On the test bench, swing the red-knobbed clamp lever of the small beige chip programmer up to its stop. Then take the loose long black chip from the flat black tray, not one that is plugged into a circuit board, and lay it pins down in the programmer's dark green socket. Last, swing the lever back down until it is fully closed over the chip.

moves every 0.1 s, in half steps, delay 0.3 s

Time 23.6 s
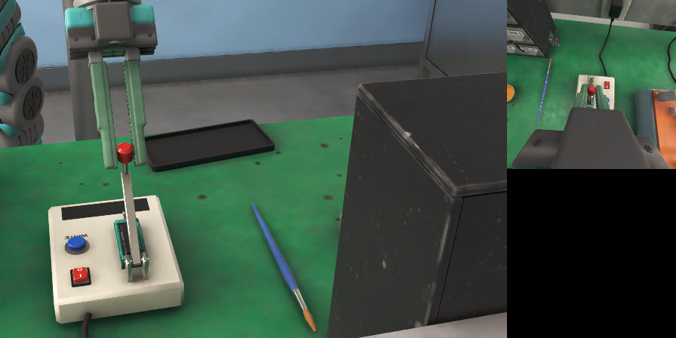C531 R474591401516581443404500473015e419554479

R494532517508500502500
R494522510505500502500
R497514506
R497508504
R497510504503500501512
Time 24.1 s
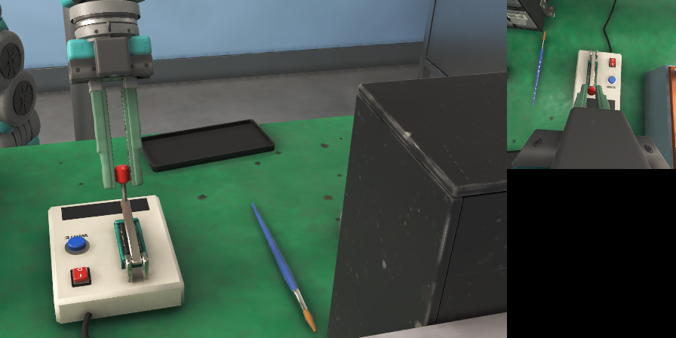C531 R471603408513586451404500474015e415556479

hold
hold
R498498501500500500500
hold
R498494501499500498488
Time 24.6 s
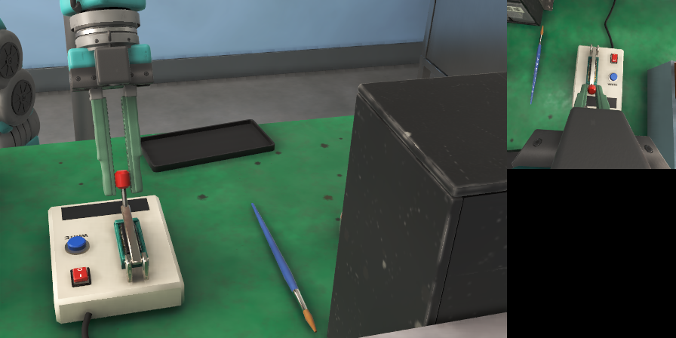C531 R471605409513587452404500473018e415556479

hold
R497498499500500500500
hold
R498498501500500500511
R497496499
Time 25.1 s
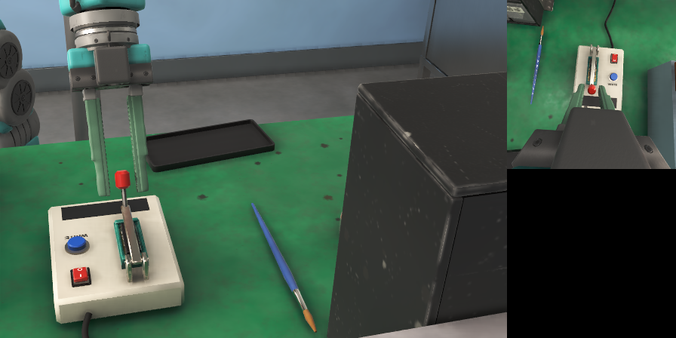C531 R471604409514586451404500474020e415556479

R498492497500500500497
R497490495
hold
hold
hold
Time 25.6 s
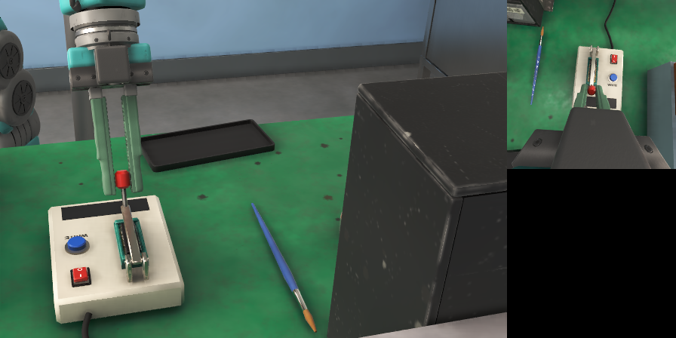C531 R471603408513587452404500473024e415556478

hold
hold
R497494499498500501500
R498486497496500500497
R500474488495500498500
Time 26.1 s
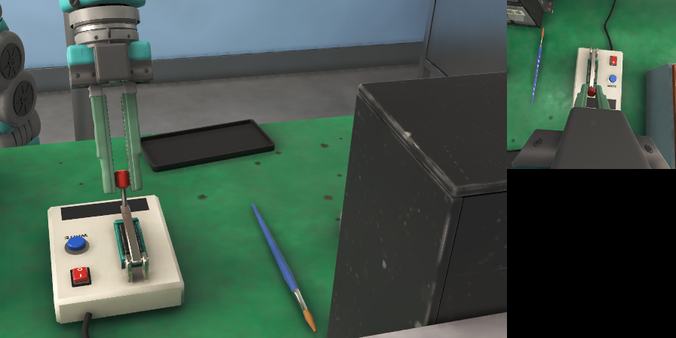C531 R472603408513587452404500473014e416556478

R502462483494502497500
R505454472489502497500
R506452462487500498500
R509454451487500498500
R512458440485500497500
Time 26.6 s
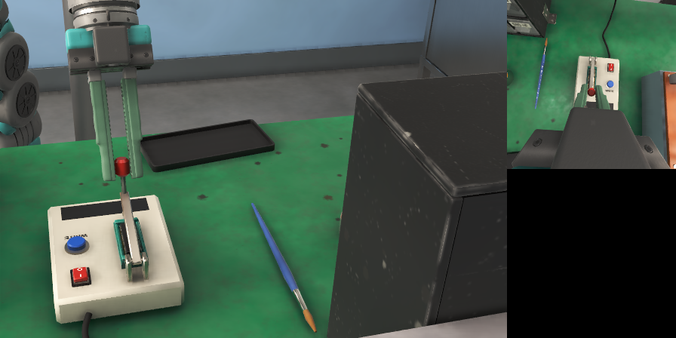C531 R473595404514584447403500474015e419554479

R515468432484500495500
R516478427484500495500
R515490428487502498500
R513500433493502499500
R511508446497500499507
